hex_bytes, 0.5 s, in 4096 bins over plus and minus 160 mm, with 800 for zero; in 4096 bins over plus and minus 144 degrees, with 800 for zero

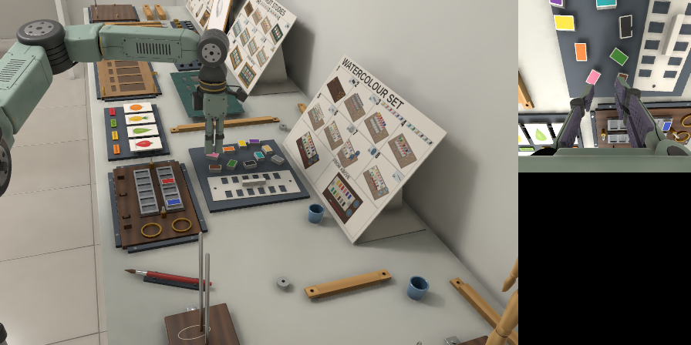R -79 592 956, -1 100 -1, 29 -1 -96, 35. Base. Camera 667, 4 58 81, 100 -7 0

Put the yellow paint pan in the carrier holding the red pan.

C5F53289E7FE803815B42800800800
